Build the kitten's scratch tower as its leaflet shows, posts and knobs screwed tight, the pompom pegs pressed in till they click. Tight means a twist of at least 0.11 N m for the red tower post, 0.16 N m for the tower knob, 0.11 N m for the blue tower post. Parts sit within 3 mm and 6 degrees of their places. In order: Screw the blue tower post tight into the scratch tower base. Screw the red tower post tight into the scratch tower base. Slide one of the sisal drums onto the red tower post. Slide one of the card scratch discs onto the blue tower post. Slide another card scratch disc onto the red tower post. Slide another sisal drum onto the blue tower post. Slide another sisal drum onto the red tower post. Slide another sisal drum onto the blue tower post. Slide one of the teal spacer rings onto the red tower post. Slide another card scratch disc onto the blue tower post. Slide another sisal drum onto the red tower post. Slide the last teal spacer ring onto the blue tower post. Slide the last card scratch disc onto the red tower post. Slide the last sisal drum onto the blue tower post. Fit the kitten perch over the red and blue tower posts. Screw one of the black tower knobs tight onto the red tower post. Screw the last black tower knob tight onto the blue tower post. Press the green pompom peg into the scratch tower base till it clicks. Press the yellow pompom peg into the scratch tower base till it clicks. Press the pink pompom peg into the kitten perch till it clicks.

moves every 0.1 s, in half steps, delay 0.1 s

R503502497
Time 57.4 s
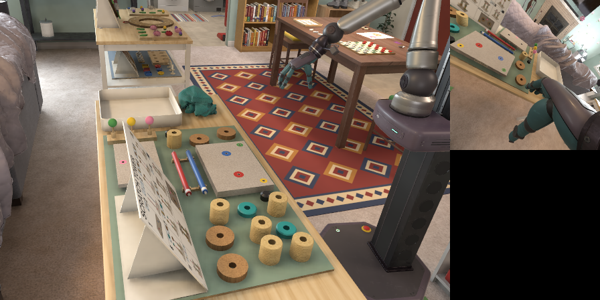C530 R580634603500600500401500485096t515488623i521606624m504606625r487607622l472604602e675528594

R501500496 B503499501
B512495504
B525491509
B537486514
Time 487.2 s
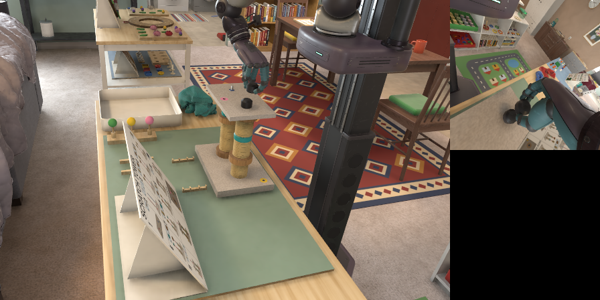C530 R527605518499600500575500434029t514522624i523566625m506567625r490543556l478542551e557492499

R458506611501408498500
R458508611501408498500
R459508609500408500500
R461508601502414501500
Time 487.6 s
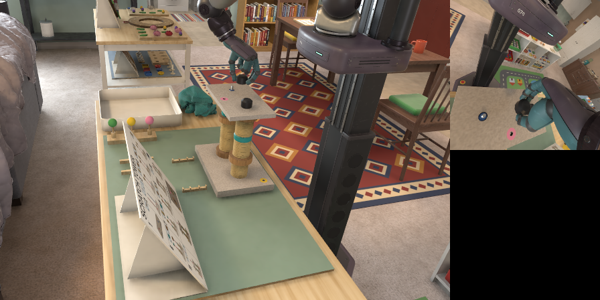C530 R520606537500600499598500482029t514522624i523566625m506567625r490543556l478542551e547498500

R468506582502430501500
R478504558502450501500
R486504536502470501500
R492504521502482501500
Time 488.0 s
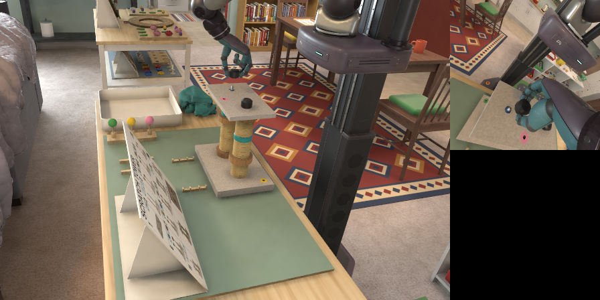C530 R514606550500600500598500521029t514522624i523566625m506567625r490543556l478542551e544500501

R497502512t501508499i500495499m500496499
hold
R501500504500498500500
hold
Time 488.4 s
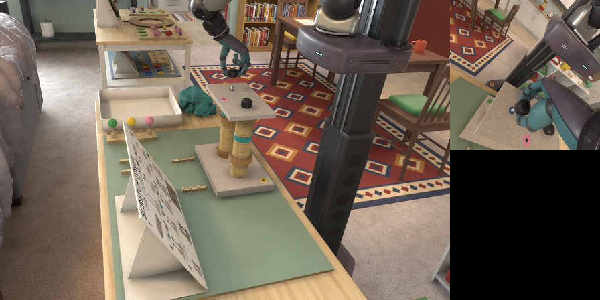C530 R514607552500600500597500526030t514521624i524566625m506567625r490543556l478542551e543501501

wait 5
R503498503
hold
hold
hold
R503518505e491518494
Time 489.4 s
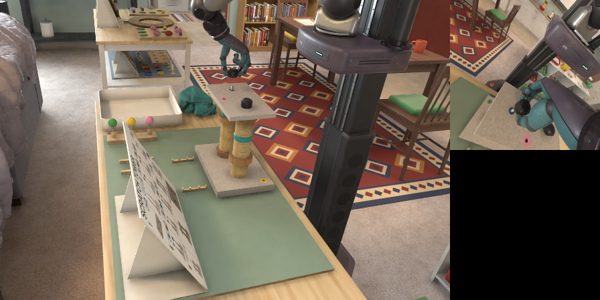C530 R514607552500600500596500527030t514521624i524566625m506567625r490543556l478542551e544501501

R502536507
R502544507
R503538505
R503522503
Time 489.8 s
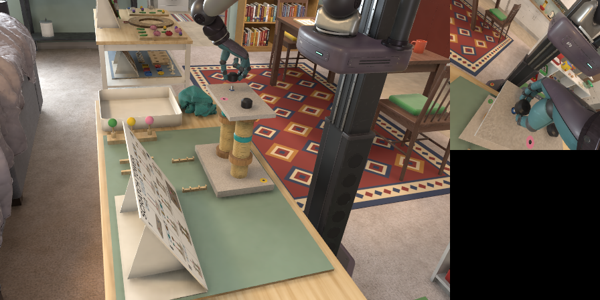C530 R514611553500600501596499527030t514521624i524566625m506567625r490543556l478542551e541505500

R503510503
hold
Rt502510499i499495499m500497499
hold
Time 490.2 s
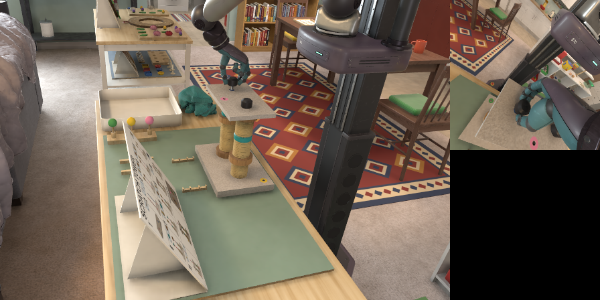C530 R514614553500600500596500527030t514521624i524566625m506567625r490543556l478542551e540507500

hold
R499500502
hold
R499502502
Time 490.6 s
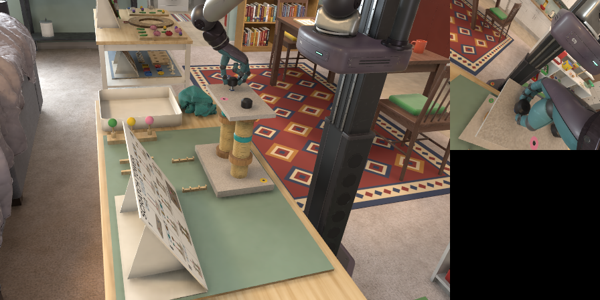C530 R514615553500600500596500527030t515522625i524566625m507567625r490543556l478542551e540507500

R501504502
R501504502
R501504502
R501504502
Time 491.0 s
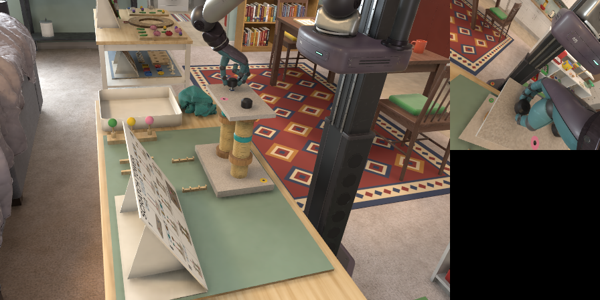C530 R514615552500600500596500527030t515522625i524566625m507567625r490543556l478542551e540507500

R501506502
R501506502
R501506502
R501506502
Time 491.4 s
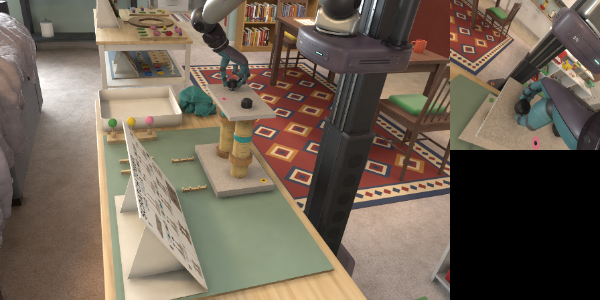C530 R514616552500600500596500527030t515522625i524566625m507567625r490543556l478542551e540508500

hold
hold
hold
R499500502
Rt500508498i499494498
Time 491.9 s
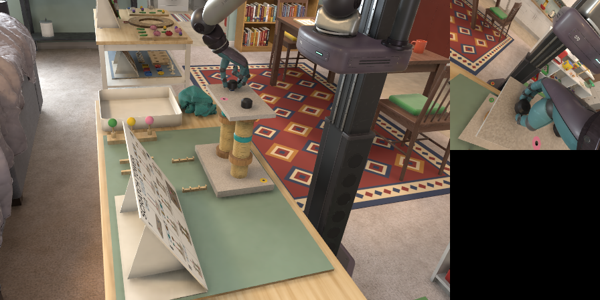C530 R514617552500600500596500527030t515522625i524566625m507567625r490543556l478542551e539508500

hold
R501500504499508502500t500510498i499493498m500495498
R501498502499546502500t501514497i499490498m500492498
R501498502499590502500t502517496i498489497m500491497
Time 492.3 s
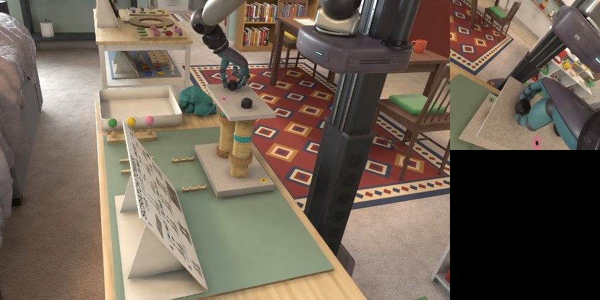C530 R514617552500600500597500524029t514523624i524566625m507568625r490543556l478542551e539509500

R499498502498624499500t502515496i498491497m499492497
R499498502498636499500t503517496i498490497m499492497
R500498500498640499500t503517496m499491497
R500498500499640502500
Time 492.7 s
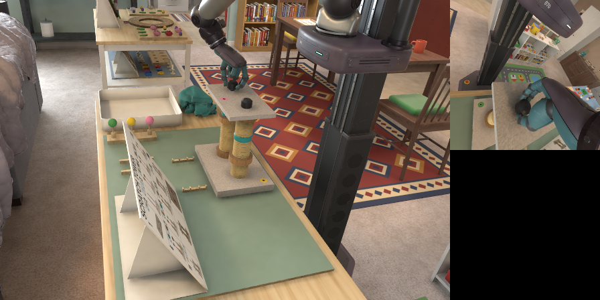C530 R514617552500600501590500456029t514523624i523566625m506567625r490543556l478542551e530509509

R500498500499640502500e475480553
R500498500499640502500
R498498501498640501500
R498498501498640501500e503468528
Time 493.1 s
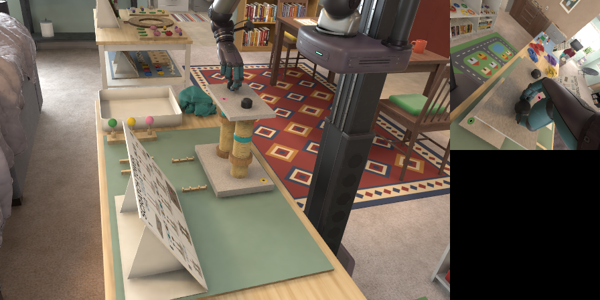C530 R514617552500600501528501404029t515523624i523566625m506567625r490543556l478542551e526505518

R498498501499640502500
R499498502500638500500
R499498502499638502500t500518496m500492497e535460486
R499498504499638502500
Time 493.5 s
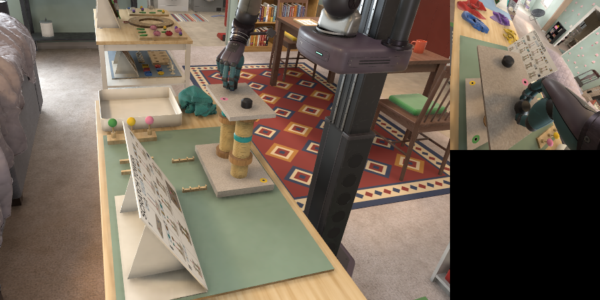C530 R513617552501600500448500414028t516522624i523566625m506566625r490543556l478542551e527499522

R499498504501638502500e565464449
R499498504502638501500
R498498506502638501500e600468419
R498498506502640501500
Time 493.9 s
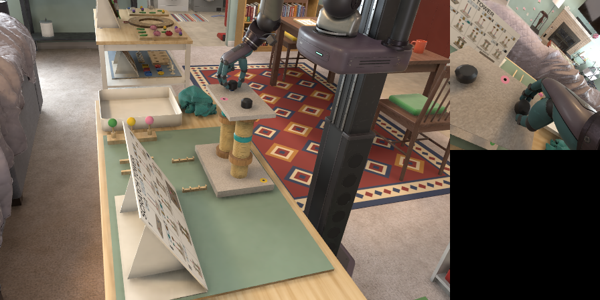C530 R513617552501600500402501480029t515522625i523565625m507566625r490543556l478542551e537493516

R500498506501640502500
R500498506501640502500
R503498505502640501500
R501500502500640500500m499495498e616590382
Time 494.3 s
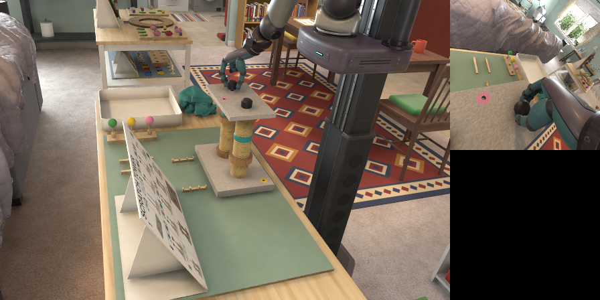C530 R513617553500600500419500559029t515521625i523564625m507565625r490543556l478542551e555490501

R502500501500638500500
R500498500500638500500
R500498500502638501500
R500500500502638499500
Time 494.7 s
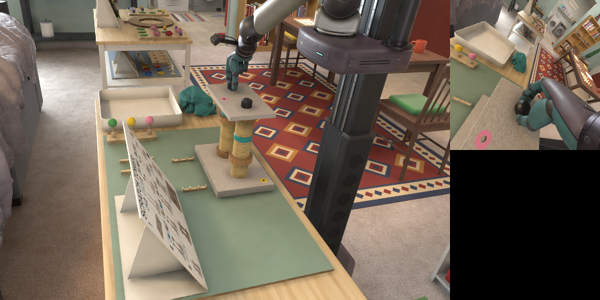C530 R514617553500600499489501599029t513522625i523564625m506566625r490543556l478542551e570505484

R501500502501638498500
R501500502501638498500
R499500502499638498500
R499498502499630498500
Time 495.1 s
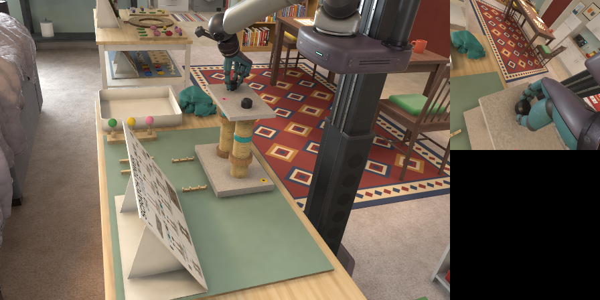C530 R514617553499600500566500575028t513522625i523565625m506567625r490543556l478542551e559517483

R499498502499592498500
R499500502498548499500t503514497i499493498m500494498
R499500502500516500500t501505499i500497499m500498499
Rt500499500i500501500m500501500
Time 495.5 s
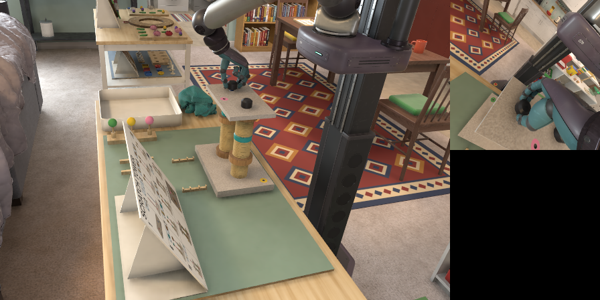C530 R514617552500600500594500534029t513523625i523565625m506567625r490543556l478542551e545519490

Rt500496500i500503500m500503500
R499500504498490499500t500495500i499505500m500505500
R499500504498452499500t501493500i500510500m500508500r500498504l500498504
R499498504500408500500t501497500r500499504l500499503e571496459
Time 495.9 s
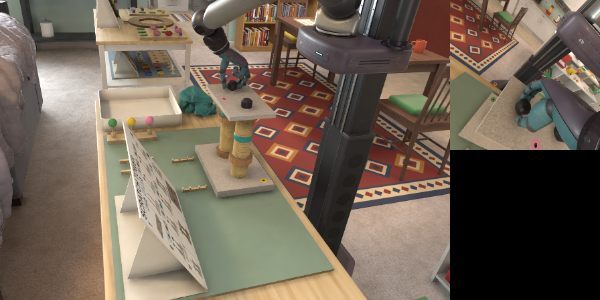C530 R514618552500600500594500535037t513518625i523570625m506572625r490543556l478542551e544520491

R501498502500376500500t502499500i500505500r500498507l501498506
R501498502502364501500t501501500m500501500r500500504
R501498502500360500500t501501500r500500504l500500503
R499498504502360501500r500500502l500500502
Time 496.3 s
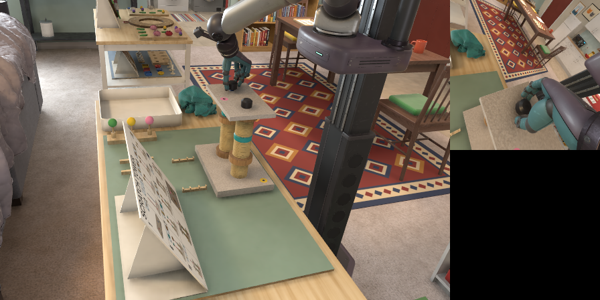C530 R514618552500600500549500587045t515516625i523577625m506577625r490541563l479539557e558517484

R499498504502360501500r500500502l500500502
R499498502501360502500l501499502
R499498502502360501500r500499501
R499498502502360501500r500499501
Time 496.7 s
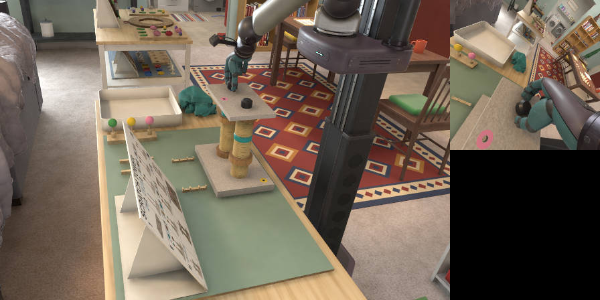C530 R513618552501600500469501595045t515517624i523577625m506577625r490541565l479539559e570506484

R499498502502358501500r500499501e392404618
R498496499499358502500e373434626
R501496496498358501500
R504498493496360501500e377496610
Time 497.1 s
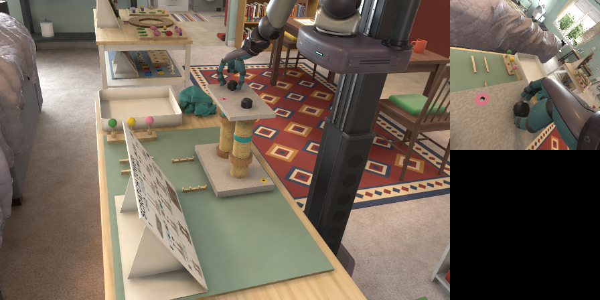C530 R512618553501600502409500541046t515516625i523577625m506577625r490540566l479539560e556490501

R506500493496360499500t500502500e386514600
R507500496494360498500e402526590
R506500500496360499500
R508500502496360499500t500502500
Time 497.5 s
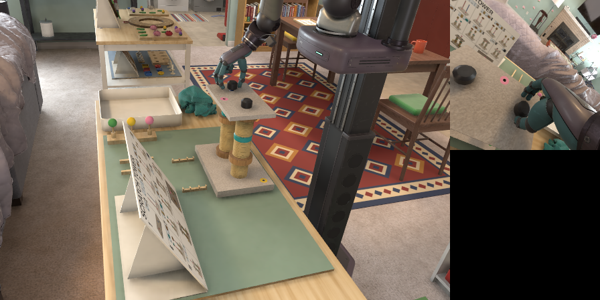C530 R512617551500600501408500461046t515516625i523577625m506577625r490540566l479539560e537491518

R507498504498360499500e448536540
R507498506499360498500t499503499e459538520
R507500506499360498500e469540500
R507500506499360498500e478540488
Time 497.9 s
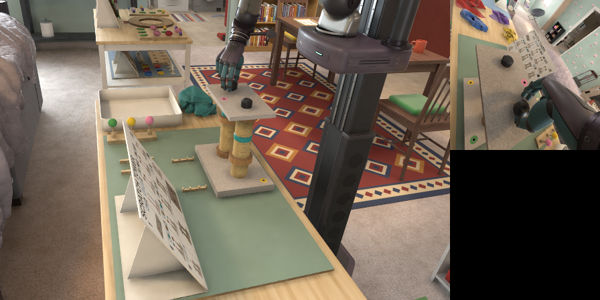C530 R513617551499600501467500406044t515518624i523577625m506577625r490540566l479539560e528496525

R505500505499360498500
R505500505501358498500
R503500505501360498500t500499500
R503498505501360498500t500498501
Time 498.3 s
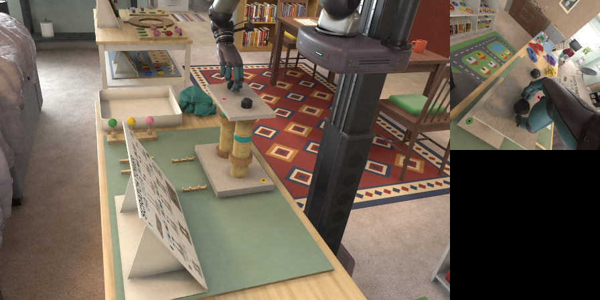C530 R514618551499600500547500412043t515519624i523577625m506577625r490540566l479539560e525502522

R501498504501360498500
R501498504500360500500
R499500504500360500500
R499500504502368501500t501507500i500494500m500494500e559506427
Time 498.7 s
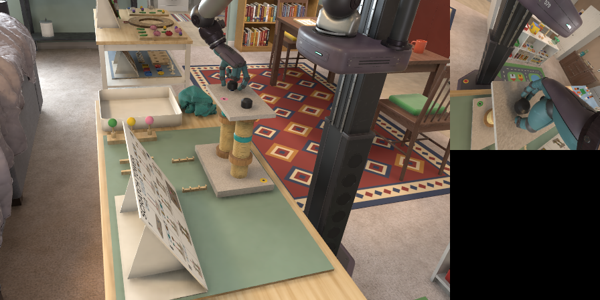C530 R514617552500600499597500475045t514517625i523577625m506577625r490540566l479539560e530505513

R499500504502406499500t501512500i500488500m500488500
R501498502502450499500
Rt500504499i500499500m500499499
Rt500509497i499498499m500499498r500500498l500500498
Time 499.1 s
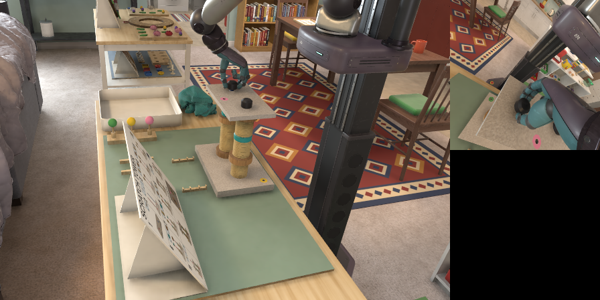C530 R514617552500600500597500526030t516524625i524570626m506568626r490540566l479539560e538505503

Rt501517495i499494498m500496497r500500497
Rm500493498l501500497
Rt501517495i499490497m500490497r500500497
Rr500500497l501501497
Ri499490498
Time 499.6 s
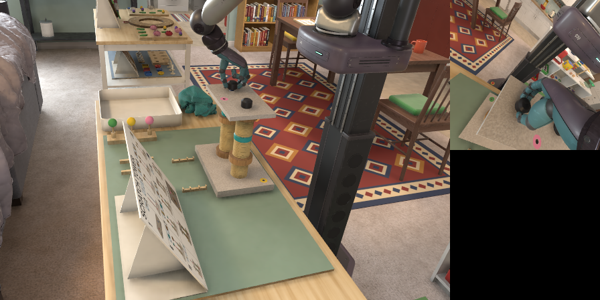C530 R513618552500600500596500527028t516526624i523570625m506569625r490540563l479539557e538506503

Rr500500497l500500498
Rl500500498
Rr500501497l500500498
hold
hold
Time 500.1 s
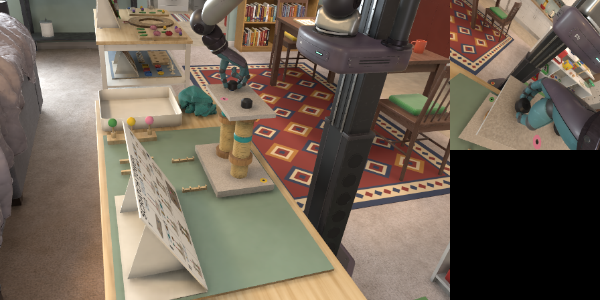C530 R513618552500600500596500527028t516526624i524569625m506569625r491540558l479540553e538506503

R501498504499546502500m500492498r499501499l500501499
R501500504499592502500
R500500506500628500500
R500500506498638499500r500501499l500501499
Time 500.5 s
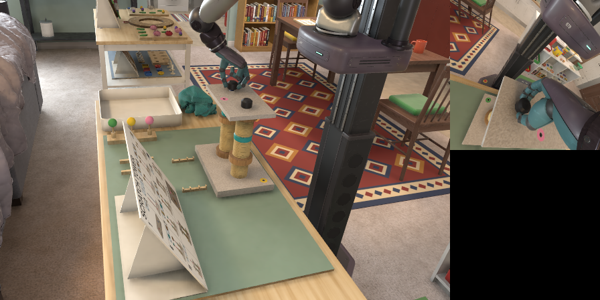C530 R513618552500600501600500496028t515526624i524569625m506569625r490541557l479541552e535506506

R501498504498640499500
R501498504498640501500
R501498502499640502500
R501500502499640502500e487476548
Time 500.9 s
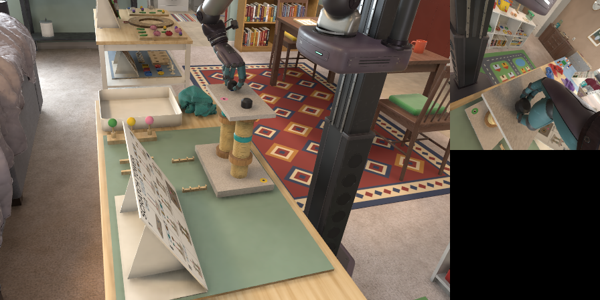C530 R514618552500600500565500424028t514526624i524569625m506569625r490542556l478541551e526505518

R501498502499640502500
R501498502499640502500
R501498502499640502500e514466518
R501500502500640500500
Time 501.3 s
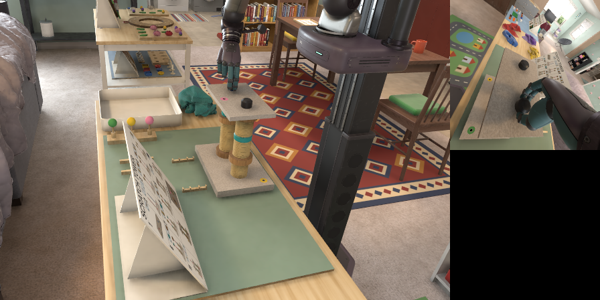C530 R514618552500600500487500401028t515526624i524569625m506569625r490542556l478541551e525500525

R501500502500640500500
R501498502500638500500t503518495r500501499e545464471
R501498502501638502500
R501498502501638502500
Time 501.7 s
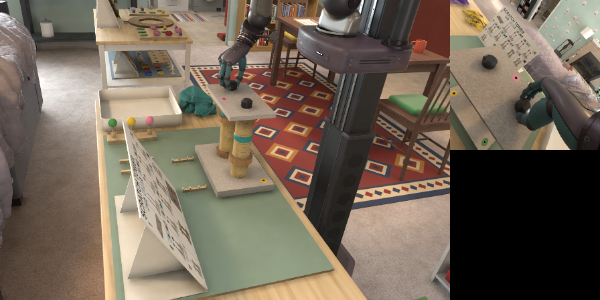C530 R514618552501600499418500442028t516525624i524569625m506568625r490543556l478541551e529494525

R501498502502640501500e594472413
R501498504502640501500
R501498504502640501500
R501500502502640501500
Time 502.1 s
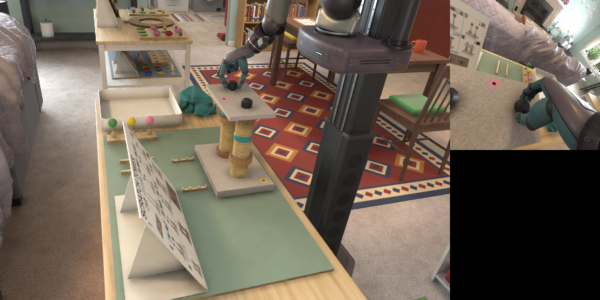C530 R514618553501600500402501521028t517525624i524569625m506567625r490543556l478542551e543489512

R502500501502638501500t499519495m500495498
R501500498500636500500e642610356
R499500498499634502500
R499498498501636502500e557640410
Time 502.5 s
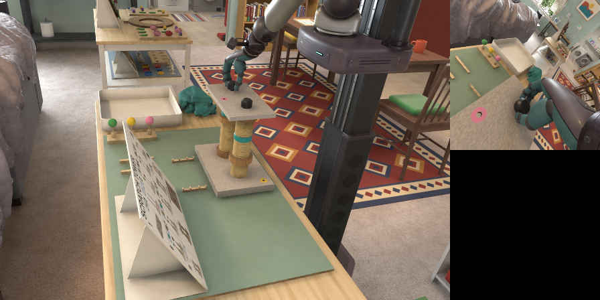C530 R514618552501600499449501586028t517525624i524568625m506567624r490543556l478542551e566496491

R498498499502638501500
R496498501502638499500
R495500503501638498500
R497500503501638498500e389550526
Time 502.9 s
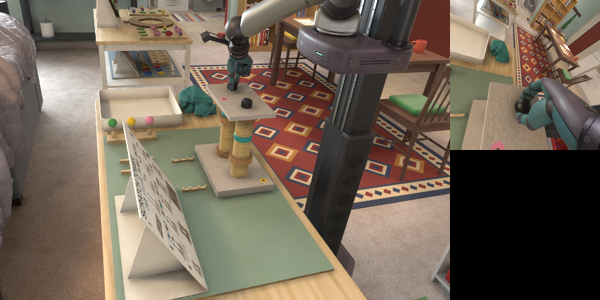C530 R514618552499600500528501596028t515525624i524569625m506568625r490543556l478542551e570516480

R497500503501638498500
R497498503499634498500
R497498505499596498500
R498498506499552498500t503515496i498493498m500495498
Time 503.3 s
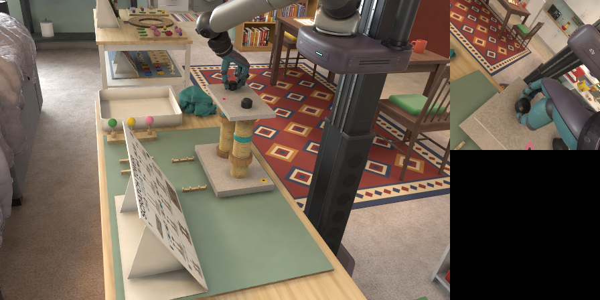C530 R514618552499600501589500546028t514526624i524569625m506568625r490543556l478542551e551523485

Rt501505499i499497499m500498499
R501500502500504500500t500499500i500501500m500501500e496508501
Rt500497500i500503500m500502500
R499500504500494500500t500495500i500505500m500504500
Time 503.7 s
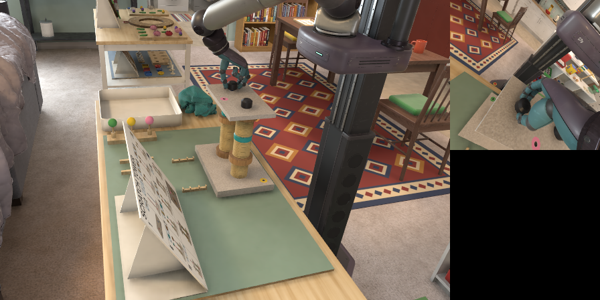C530 R514618552500600500594500533031t514524624i524570625m506570625r490543556l478542551e545523489

R501498504500458500500t501492500i500507500m500507500r500499502l501498502
R501498504500412500500t501494500i500504500r500498506l500498505
R504498501500378500500t501497500m500503500r500499504l500499504e605486449
R504498501500364500500r500499507l500499503
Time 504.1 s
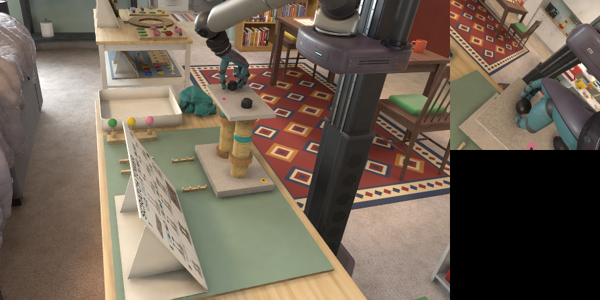C530 R513618552500600500581500559044t515517624i524576625m506576625r490541559l478540554e550523486

R504498501500360500500l500500502
R501498502500360500500r500499505
R501498504500358500500l501500502
R503500505502360501500
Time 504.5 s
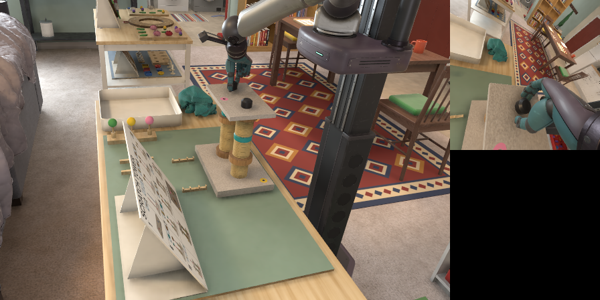C530 R514618552500600499512501599044t515517624i524576625m506576625r490540565l478539557e568517480

R505500505502362501500l500500502
R504498507502368501500l500500502
R502496507501368502500
R499496504499364502500e361414649
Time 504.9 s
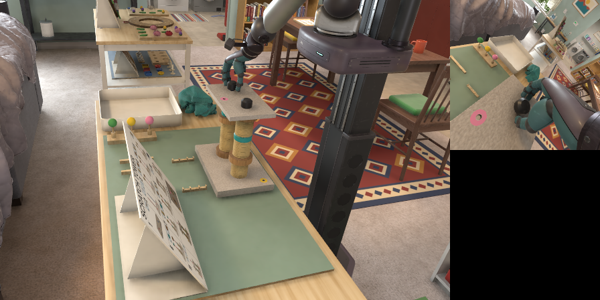C530 R514618553502600501437501578044t515517624i524576625m506576625r490540566l479539559e567498489

R499496498497362503500
R502498492496362501500
R504498493494366500500e389506613
R505500497494366498500e404516603
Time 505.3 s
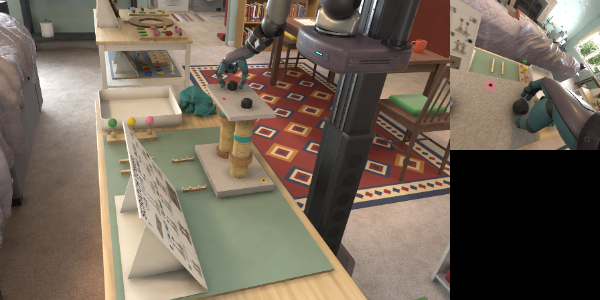C530 R513618553500600502400500508044t515517624i524576625m506576625r490540566l479539560e545487513

R504498501496366499500
R505498503496362499500e437526572
R505498503496360499500
R505500503498360499500
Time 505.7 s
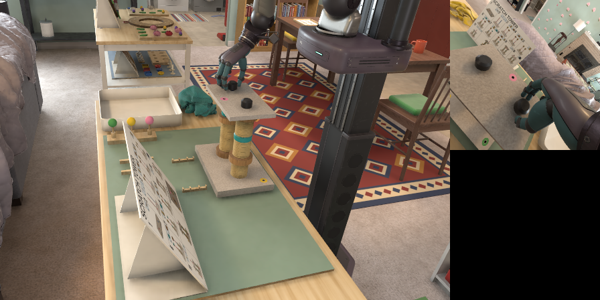C530 R513618552500600501424500434044t515517624i524576625m506576625r490540566l479539560e531490527

R505500505499360498500e469536508
R503500505499360498500
R503500505499360498500
R501498502499360498500
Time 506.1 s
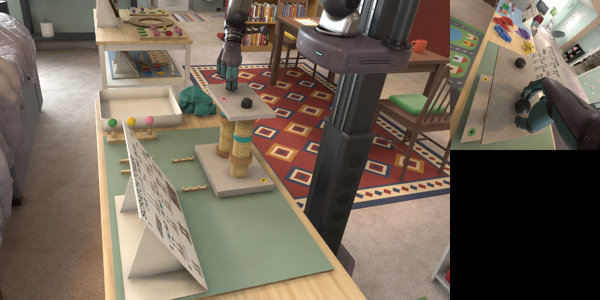C530 R514618552500600500497500400044t515517624i524576625m506576625r490540566l479539560e526496530

R501498502500360500500e503530451
R501498502500360500500
R501500502500360500500
R502500501501360498500
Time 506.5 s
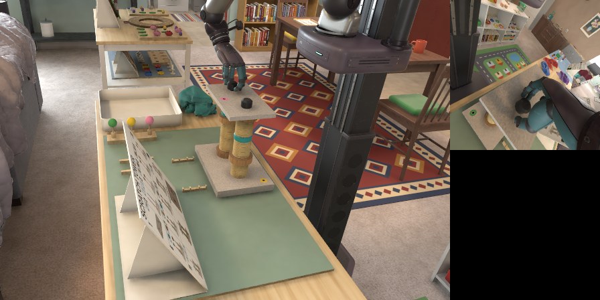C530 R514618553499600500572501430044t515517624i524576625m506576625r490540566l479539560e525501523

R502500501501360498500
R502498501502360499500
R500498500502384501500t500512500i500488500m500489500
R500498500502428501500
